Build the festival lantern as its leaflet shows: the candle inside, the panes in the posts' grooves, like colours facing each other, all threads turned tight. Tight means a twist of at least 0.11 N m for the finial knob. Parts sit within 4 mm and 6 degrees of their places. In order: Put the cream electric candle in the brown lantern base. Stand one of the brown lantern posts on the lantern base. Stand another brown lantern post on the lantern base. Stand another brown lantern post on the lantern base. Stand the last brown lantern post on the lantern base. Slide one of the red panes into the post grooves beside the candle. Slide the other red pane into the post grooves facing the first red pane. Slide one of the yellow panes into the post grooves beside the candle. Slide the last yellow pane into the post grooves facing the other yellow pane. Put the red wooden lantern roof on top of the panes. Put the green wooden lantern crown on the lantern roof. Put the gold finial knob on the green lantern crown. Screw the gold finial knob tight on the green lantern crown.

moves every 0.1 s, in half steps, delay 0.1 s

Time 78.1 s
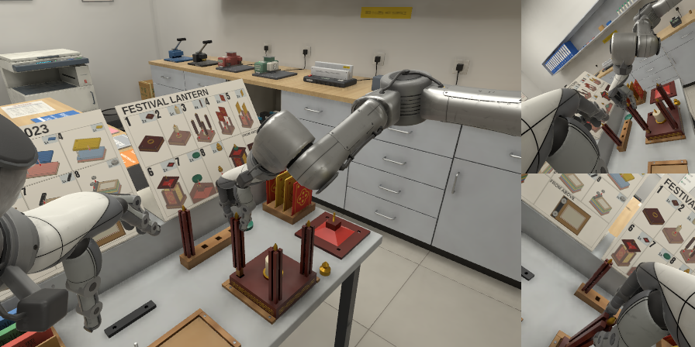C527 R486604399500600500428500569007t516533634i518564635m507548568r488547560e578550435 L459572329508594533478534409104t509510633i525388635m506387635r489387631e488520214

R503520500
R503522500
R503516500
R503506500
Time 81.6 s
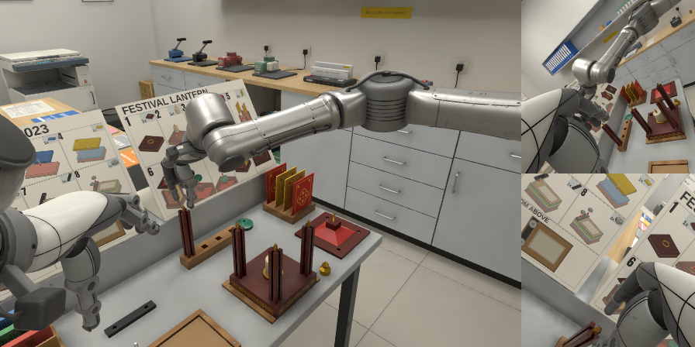C527 R454602418501600499428501569021t514525634i516577636m507547580r489543571e562547419 L459572329508594533478534409104t509510633i525388635m506387635r489387631e488520214

hold
hold
R504518498
R504536498
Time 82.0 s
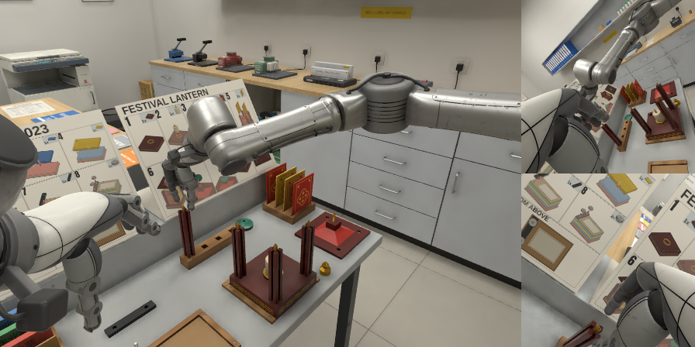C527 R454603418500600500428500569021t514525634i516577636m507547580r489543571e562548419 L459572329508594533478534409104t509510633i525388635m506387635r489387631e488520214

R503538500
R503532500
R504518498
hold
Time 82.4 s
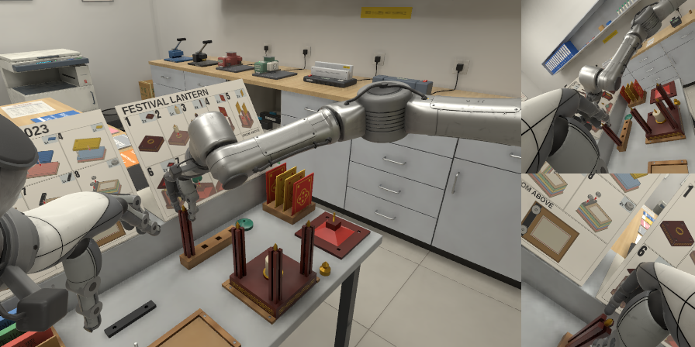C527 R454611418500600500428500569021t514525634i516577636m507547580r489543571e562552418 L459572329508594533478534409104t509510633i525388635m506387635r489387631e488520214

hold
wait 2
Rt501503500i500498500
Rt501506500i500495500
Ri500495500
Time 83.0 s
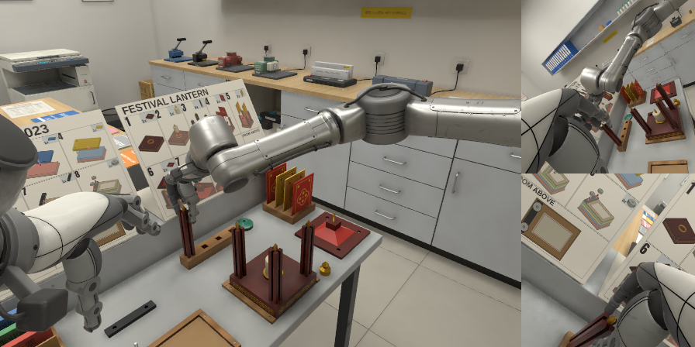C527 R454611418500600500428500569019t515527634i517576636m507547580r489543571e562553418 L459572329508594533478534409104t509510633i525388635m506387635r489387631e488520214

Rt501505500i500494500
Rt501504500i500494500
Rt501504500i500494500
Rt501504500i501494500
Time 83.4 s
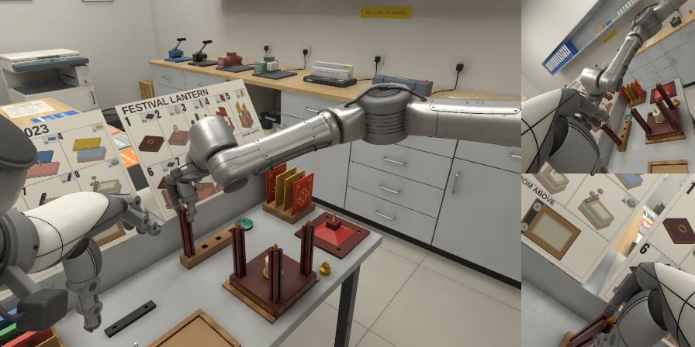C527 R454611418500600500428500569009t516533634i517568636m507547580r489543571e562553418 L459572329508594533478534409104t509510633i525388635m506387635r489387631e488520214

Rt500501500i500498500
Rt501505498i501494498m500500499r500500499
Rt501510497i501489496m500500497r500500497
R504494501t501514496i502487496m500500496
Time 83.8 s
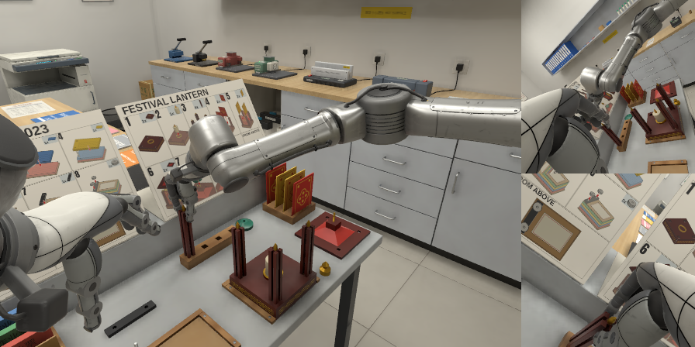C527 R454611418500600500428500569007t516534634i517566636m507547579r489543570e562553418 L459572329508594533478534409104t509510633i525388635m506387635r489387631e488520214

R504472501t501513496r500500497
R506448500t501514496i502488496m500500497r500500497
R523438498t501513496m500500497r500500497
R544440501t501513497m500500497r500500497
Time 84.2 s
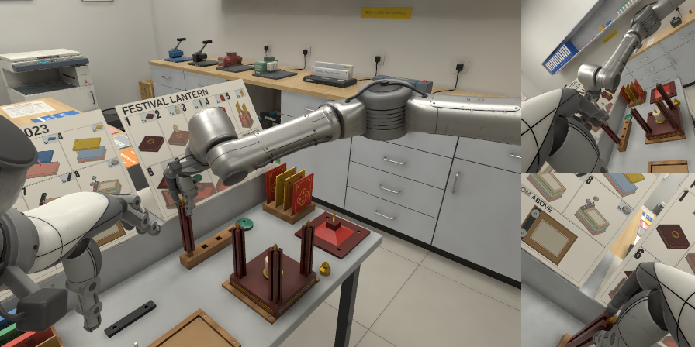C527 R455604418500600500428500569006t516535634i517565636m507547575r489544566e564548421 L459572329508594533478534409104t509510633i525388635m506387635r489387631e488520214

R574456502t501513496m500500497r500501497
R598474502t501513496m500500497r500501497
R609486501t501513496m500500497r500501497e572490566
R611492499t501513496m500500497r500501498e575488563
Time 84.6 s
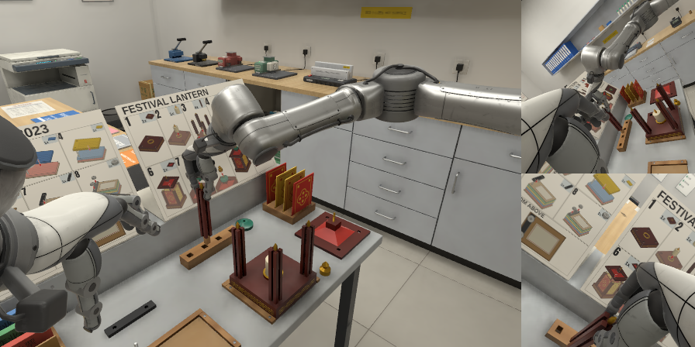C527 R472596418499600500428499569006t516535634i517565635m507547571r489544562e578544435 L459572329508594533478534409104t509510633i525388635m506387635r489387631e488520214

R611494499t501513496m500501497
R609498501t501513496r500502499
R601506501t501513496
R587518500t501513496
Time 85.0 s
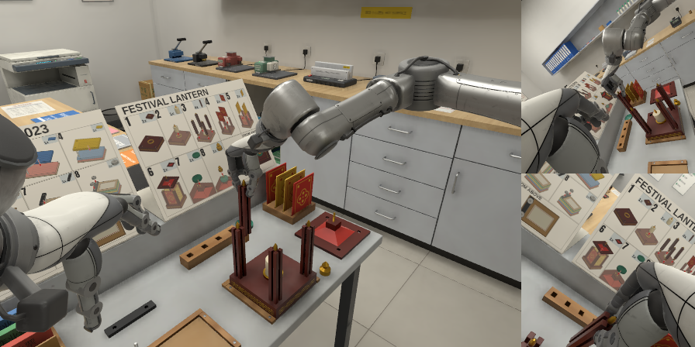C527 R495595418499600501428499569006t516535634i517565636m507548568r489546560e595544446 L459572329508594533478534409104t509510633i525388635m506387635r489387631e488520214

R555530500t501512497
R524536499t501512497e509516505
R507524498t501513496
R503508500t501513496
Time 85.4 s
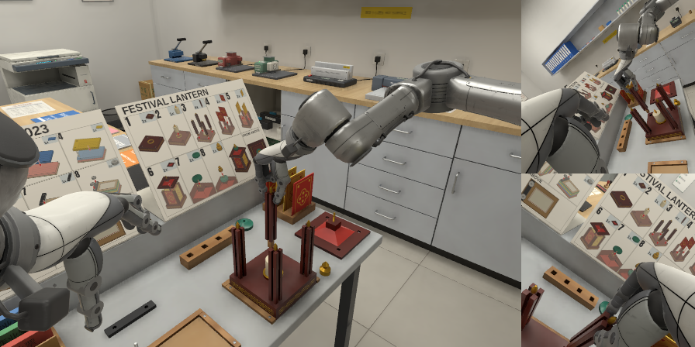C527 R504601418500600500428500569006t516534634i517565635m507548568r489547560e600547448 L459572329508594533478534409104t509510633i525388635m506387635r489387631e488520214

Rt501513496
Rt501513496
Rt501513496
Rt501513496
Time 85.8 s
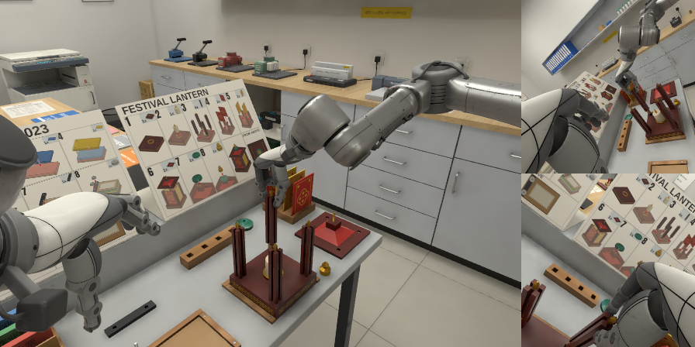C527 R504602418500600500428500569006t516535634i517565635m507548568r489547560e600547448 L459572329508594533478534409104t509510633i525388635m506387635r489387631e488520214

R503502500t501513496
R504508498t501513496
R504512498t501513496
R503512500t501513496
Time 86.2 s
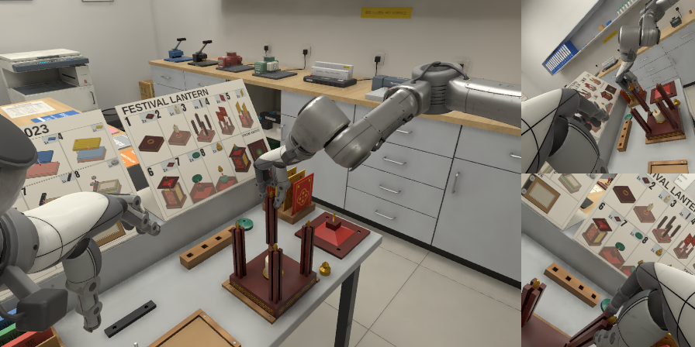C527 R504603418500600500428500569006t516535634i517565635m507548568r489547560e600548448 L459572329508594533478534409104t509510633i525388635m506387635r489387631e488520214

R503514500t501513496
R503518500t501513496
R503520500t501513496
R503520500t501513496
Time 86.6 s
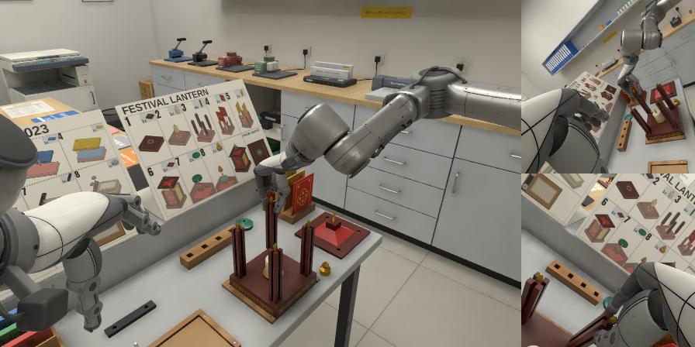C527 R504607417500600500428500569006t516535634i517565635m507548568r489547560e600551448 L459572329508594533478534409104t509510633i525388635m506387635r489387631e488520214

R503516500t501513496
Rt501513496
Rt501512496
Rt501512496
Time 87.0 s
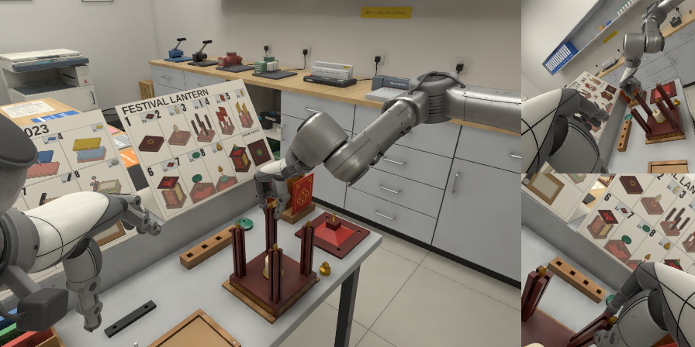C527 R504610417500600500428500569006t516535634i517565635m507548568r489547560e600552448 L459572329508594533478534409104t509510633i525388635m506387635r489387631e488520214

Rt501513496
Rt501507498i501494498
Rt500501500i500501500
Rt500499500
hold
Rt500499500i500501500
Rt500499500
Rt499495500i499505500m500500501
Rt499494500i499506500m500501504r500498505
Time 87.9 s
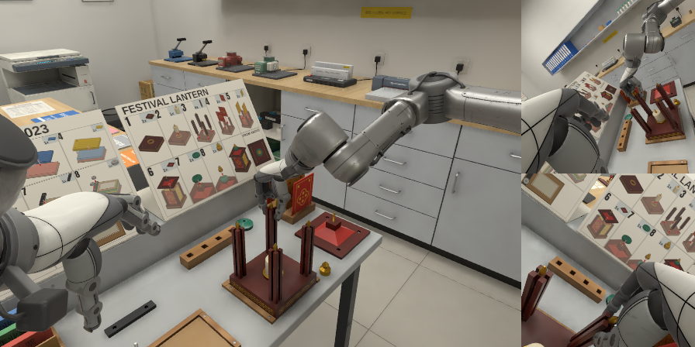C527 R504610417500600500428500569011t515531634i517569636m507548568r489547560e600552448 L459572329508594533478534409104t509510633i525388635m506387635r489387631e488520214

Rt499496500m500500505
Ri500502500m499499508r500499506
Rr500499506
Rm500500504r500499505
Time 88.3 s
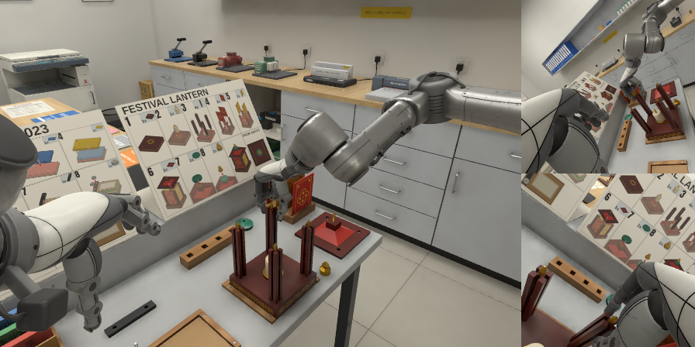C527 R504610417500600500428500569017t515527634i516574636m507547576r489545567e600552448 L459572329508594533478534409104t509510633i525388635m506387635r489387631e488520214

Rm500500502r500499504
Rm500500502
R503484500m500500502
R503460500m500500502
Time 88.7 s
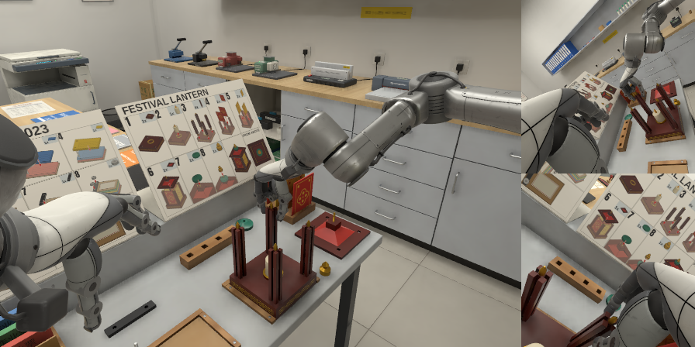C527 R504609417500600500428500569017t515527634i516574636m507547579r489544571e600552448 L459572329508594533478534409104t509510633i525388635m506387635r489387631e488520214

R509444511e508462506
R520446530e527460512 Le495504503
R529460553e544474516
R539482578e563486525
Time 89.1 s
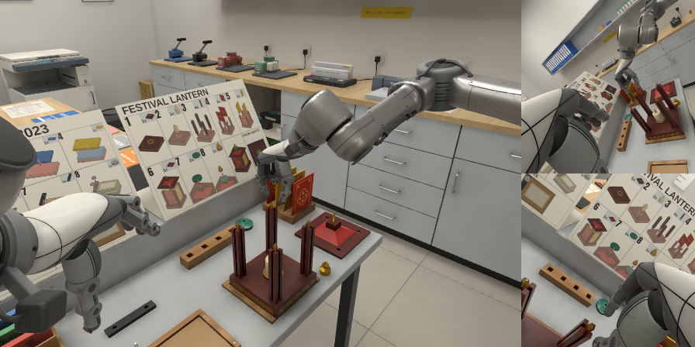C527 R507598424500600500428500569017t515527634i516574636m507547580r489544571e606544450 L459571329508594533478534409104t509510633i525388635m506387635r489387631e488520214

R544502590e572496524
R545502593e573496522
R546502591e570498517
R544502590502500501500e566496511 Le496510502
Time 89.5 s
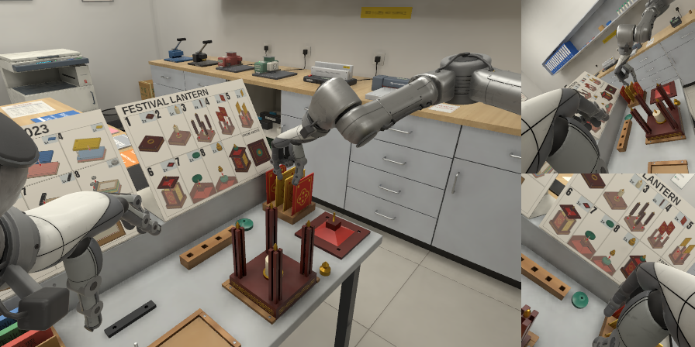C527 R517598444500600500428500569017t515527634i516574636m507547580r489544571e622543454 L459571329508594533478534409104t509510633i525388635m506387635r489387631e487519214

R544506590
R544506590
R542514583
R537528571
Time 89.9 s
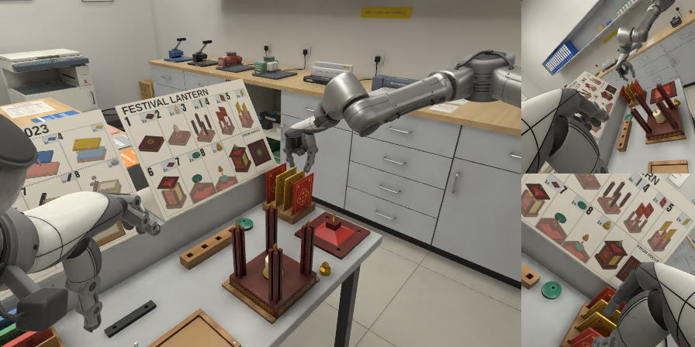C527 R526601463500600500427500569017t515527634i516574636m507547580r489544571e635543456 L459571329508594533478534409104t509510633i525388635m506387635r489387631e488520214

R527536549
R513538522
R503528505
R501514498
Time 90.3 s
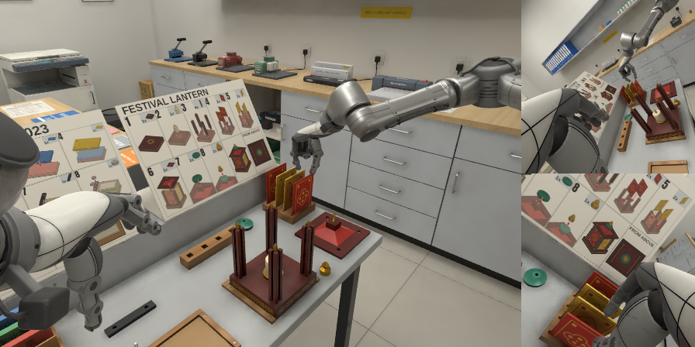C527 R529609470500600500427500569017t515527634i516574636m507547580r489544571e638547456 L459572329508594533478534408104t509510633i525388635m506387635r489387631e488520214

hold
hold
hold
Rt501503500i500496500
Rt501505500i500494500
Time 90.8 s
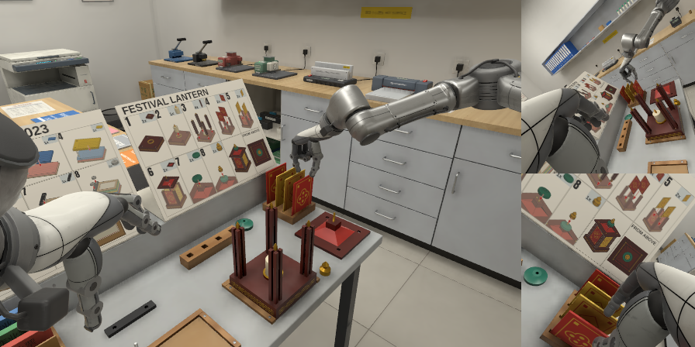C527 R529609470500600500427500569017t515527634i516574636m507547580r489544571e638548456 L459572329508594533478534409104t509510633i525388635m506387635r489387631e488520214

Ri500494500
Rt500504500i500494500
Rt500503500
Rt500503500
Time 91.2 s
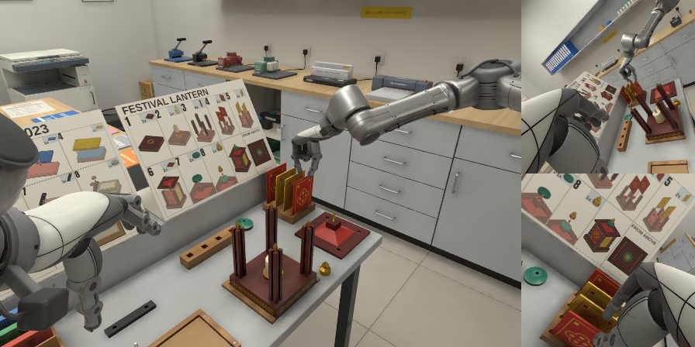C527 R529609469500600500427500569008t516533634i517566636m507547580r489544571e638548456 L459572329508594533478534409104t509510633i525388635m506387635r489387631e488520214

Ri501496499
Rt500502500i500500499
Ri500501500
hold
R504504498e494500500
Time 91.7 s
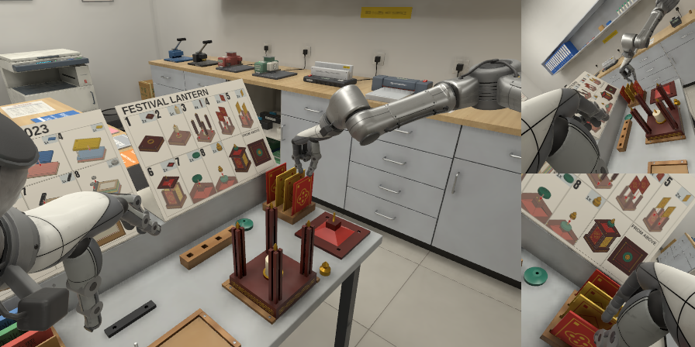C527 R529609469500600500427500569004t516536634i517565635m507547580r489544571e638548456 L459572329508594533478534409104t509510633i525388635m506387635r489387631e488520214

R504516495e494504500
R503524497
R503524500
R503514500
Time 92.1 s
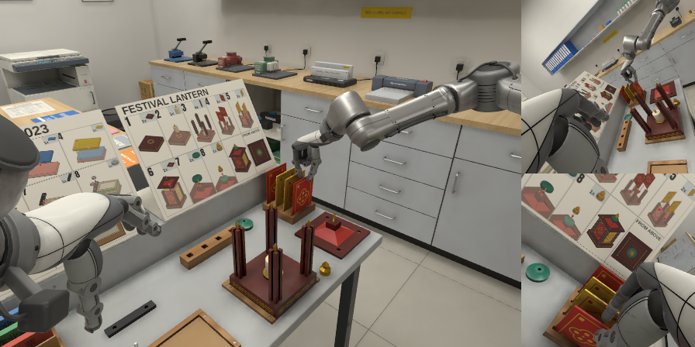C527 R529613469500600500427500569004t516536634i517565636m507547580r489544571e638549456 L459572329508594533478534408104t509510633i525388635m506387635r489387631e488521214

hold
hold
hold
Rt500503500i500496500
Rt501504500i501495500
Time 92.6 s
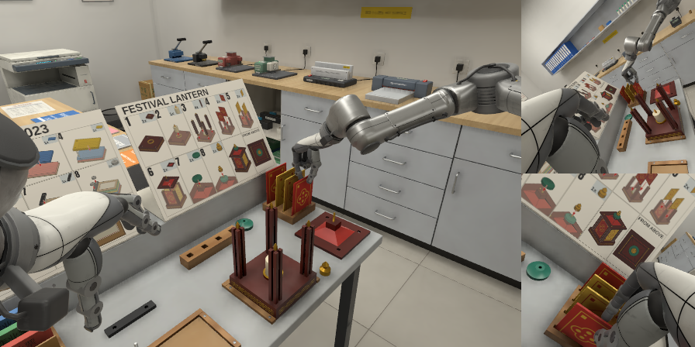C527 R530615469500600500427500569003t516536634i517564636m507547580r489544571e638550456 L459572329508594533478534409104t509510633i525388635m506387635r489387631e488521214

Rt501504500i501494500
Rt501504500i501494500
Rt500504500i500495500
Rt500504500i500496499
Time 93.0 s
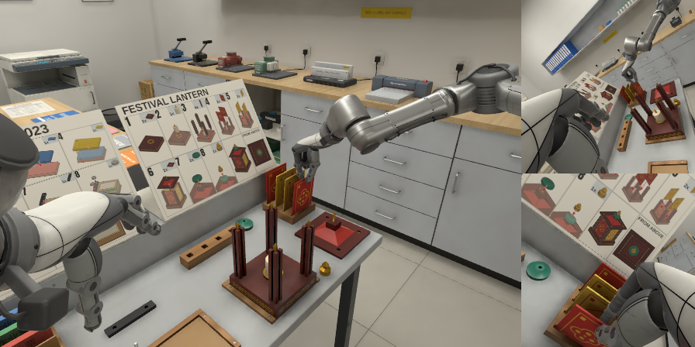C527 R530615469500600500427500569000t517541634i518558636m507547580r489544571e638550456 L459572329508594533478534409104t509510633i525388635m506387635r489387631e488521214

R503486500t500505498i501492497
R503462500t502517493i504481492m500500497r500500497
R501438498t503528486i506471485
R501420498t503531485i506469483m500500496r500500497
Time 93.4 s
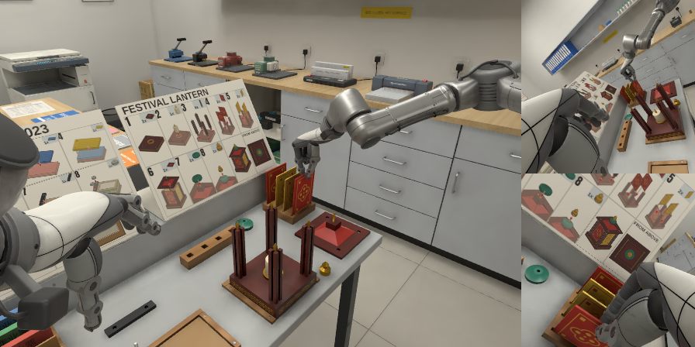C527 R530607469499600500428499569000t517543634i518556635m507548578r489544569e638546456 L459572329508594533478534408104t509510633i525388635m506387635r489387631e488521214

R499412486t503530485m500500497r500500497e496452499
R495412462t503529486m500500497r500500497e491450498
R490422437t503529486i506469483m500500497r500500497
R488440419500500500500t503529486m500500497r500501497
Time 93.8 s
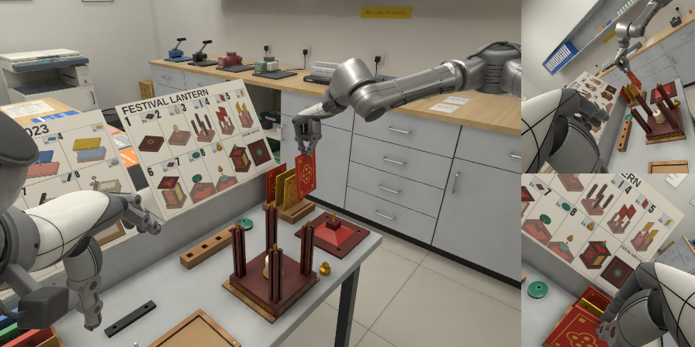C527 R528589461499600501428499569000t517543633i518556635m507548574r489544565e637536455 L459572329508594533478534409104t509510633i525388635m506387635r489387631e488520214

R485450409502500501500t503529486m500500497r500501497
R485458403t503529486m500500497r500501497
R483460402t503529486m500500497r500501497e448478493
R485460401500498500500t503529486m500501497e444472489
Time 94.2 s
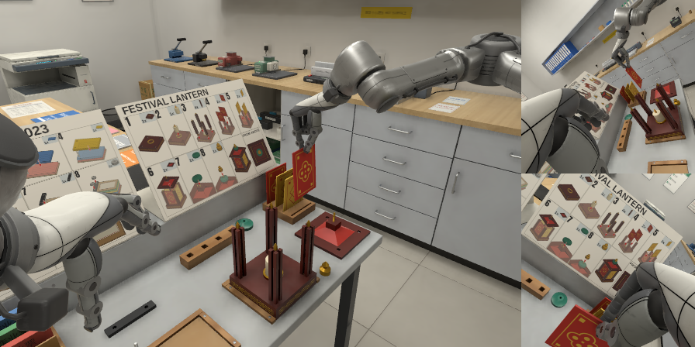C527 R524580441498600502428498569000t517543633i518556635m507548570r489545562e629532454 L459572329508594533478534408104t509510633i525388635m506387635r489387631e488520214

R485460401502500501500t503529486r500501499e442472488
R486460402t503529486
R485460403500500500500t503529486
R485460403500498500500t503529486
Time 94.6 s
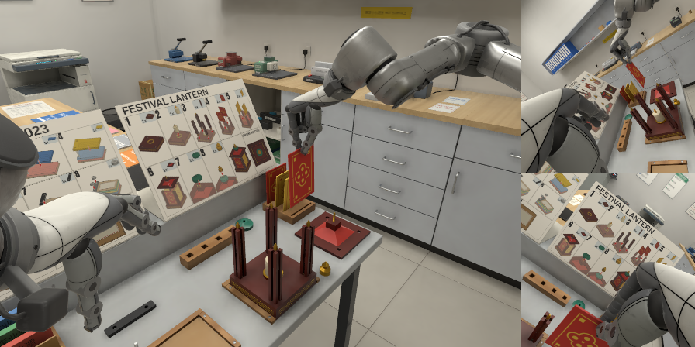C527 R520571420497600503428496569000t517543633i518556635m507549568r489546561e615525451 L459572329508594533478534408104t509510633i525388635m506387635r489387631e488520214

R485462403t503529486
R486462402502500501500t503529486
R485474406t503529486e427468462
R489494414t503529486
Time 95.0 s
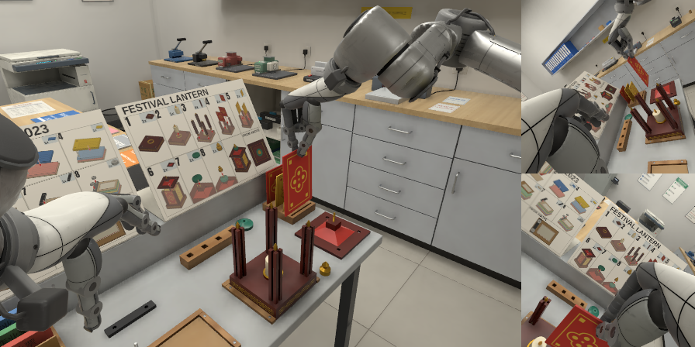C527 R516564399496600504427495569000t517543633i518556635m507549568r489546561e599519444 L459572329508594533478534408104t509510633i525388635m506387635r489387631e488520214

R492514438t503529486
R499530470t503529486
R502528494t503529486
R504514501t502529486
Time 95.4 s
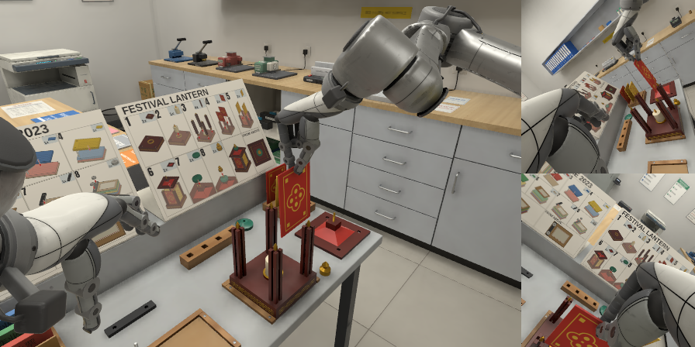C527 R514569390497600504427495569000t517543633i518556635m507549568r489546561e592520441 L459572329508594533478534409104t509510633i525388635m506387635r489387631e487520214

Rt502529486
Rt502529486
Rt502529486
R503500500500500503500t502529486
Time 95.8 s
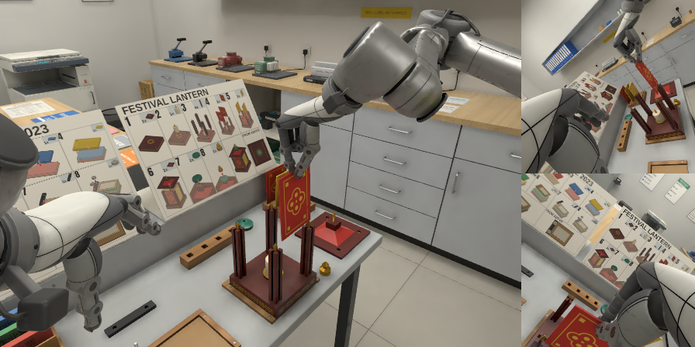C527 R514570390497600504427495569000t517543633i518556635m507549568r489546561e592521441 L459572329508594533478534409104t509510633i525388635m506387635r489387631e488520214

R504502501502502504500t502529486
R504504501505504504500t502529486
R504504498505506504500t502529486
R504506495503504505500t502529486
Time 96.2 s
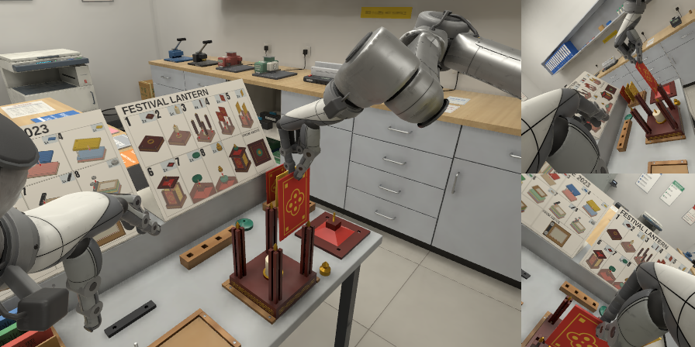C527 R515571390494600506429491570000t517543633i518556635m507549568r489546561e591521440 L459572329508594533478534409104t509510633i525388635m506387635r489387631e488520214

R504508498503502505500t502529486
R506512500503502503500t502529486
R503514500t502529486
R503514500t502529486
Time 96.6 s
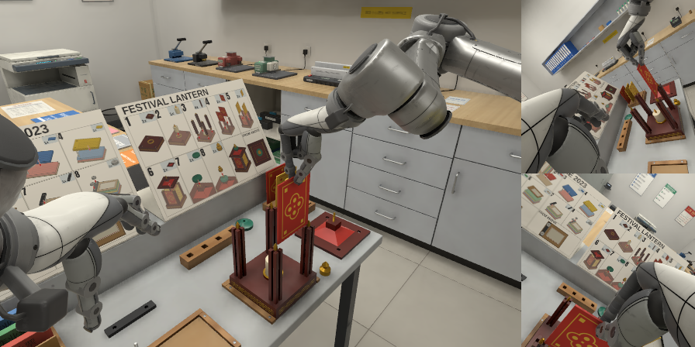C527 R515574390492599508431488571000t517543633i518556635m507549568r489546561e590523440 L459572329508594533478534409104t509510633i525388635m506387635r489387631e488520214

R503514500t502529486
R503512500t502529486
Rt502529486
Rt502529486
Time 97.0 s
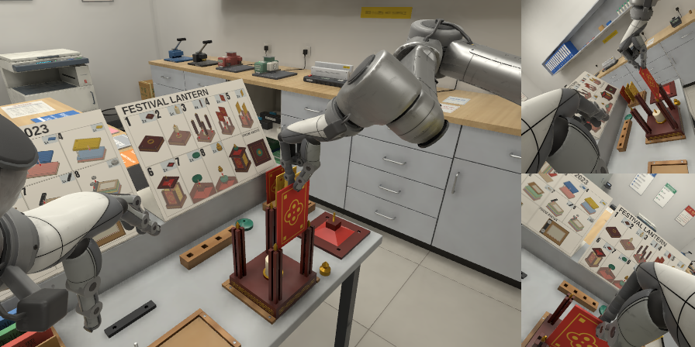C527 R514576390492599508431488571000t517543633i518556635m507549568r489546561e589525440 L459572329508594533478534409104t509510633i525388635m506387635r489387631e488520214

Rt502529486
Rt502529486
R504506501t502529486
R506520502t502529486
R504532501499500502500t502529486
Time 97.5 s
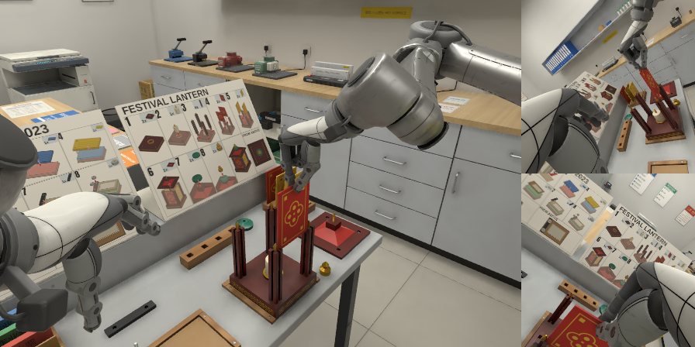C527 R515578390492599508431488571000t517543633i518556635m507549568r489546561e589527441 L459572329508594533478534409104t509510633i525388635m506387635r489387631e488520214

R504540501t502529486e497526503
R504548501t502529486e496528502
R504558501t502529486
R503564500t502529486
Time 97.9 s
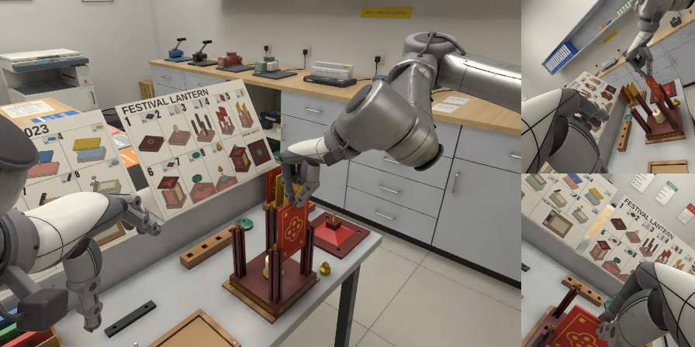C527 R515589390491599508431489571000t517543633i518556635m507549568r489546561e588534441 L459572329508594533478534409104t509510633i525388635m506387635r489387631e488521214

R503568500t502529486
R503564500t502529486
R504554501t502529486e497538500
R503540500t502529486e496526499
